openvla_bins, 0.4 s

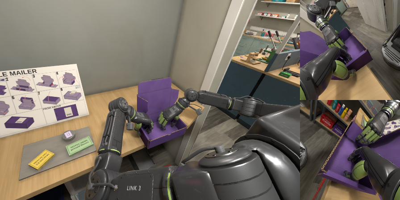R 104 152 804, -12 78 61, -90 17 -40, 39, tips 16 19 124, 21 72 125, 4 74 125, -12 75 121, -28 77 109. L -32 167 721, -2 79 61, -92 22 -31, 29, tips 15 -25 124, 21 -70 125, 4 -69 125, -12 -66 122, -27 -67 109. Base. Camera 1454, 10 -81 -58

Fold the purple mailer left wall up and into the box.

128 128 128 128 128 128 62 128 128 128 128 128 128 128 128 128 128 128 128 128 128 128 129 133 130 122 120 138 31 127 129 128 128 127 128 128 128 128 128 129 127 128 128 128 128 128 128
